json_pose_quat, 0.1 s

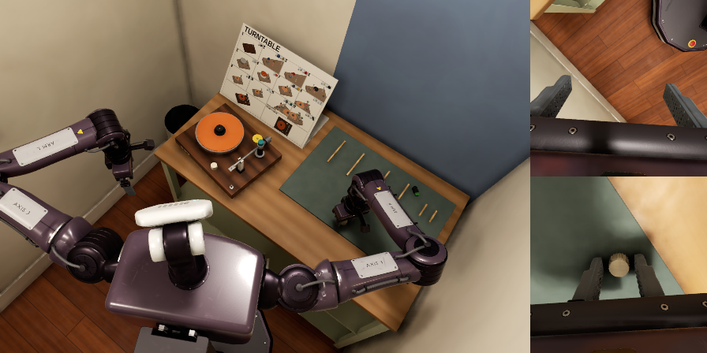R 425 -405 23, 0 0 -100, -47 88 0, 37. L 384 300 189, 0 0 -100, -94 -34 0, 110. Base. Camera -132 -135 1293, 47 2 -88, 15 -99 6
{"right": {"position": [0.425, -0.405, 0.023], "rotation": [0.002, 0.245, -0.970, -0.002], "gripper": 0.037}, "left": {"position": [0.384, 0.300, 0.189], "rotation": [0.000, -0.819, 0.573, -0.001], "gripper": 0.110}, "base": [0.000, 0.000, 0.000]}

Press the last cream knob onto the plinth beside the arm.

{"right": {"position": [0.425, -0.404, 0.024], "rotation": [-0.002, 0.245, -0.970, -0.001], "gripper": 0.012}, "left": {"position": [0.384, 0.301, 0.189], "rotation": [0.000, -0.820, 0.573, 0.000]}}
